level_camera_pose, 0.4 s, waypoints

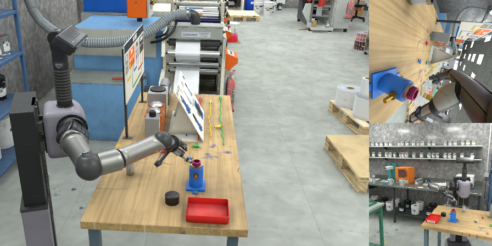R 25 783 1458, 70 68 19, -25 -1 97, 79, tips 13 -7 104, 20 85 106, 5 85 106, -9 34 55. Base. Camera 945, 1 40 92, 100 -2 0
R506696614570568519475499597079t500500500i500500500m500500500r500500500 B500500500

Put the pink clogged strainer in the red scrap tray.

R509696619575563523471500596079r500500499
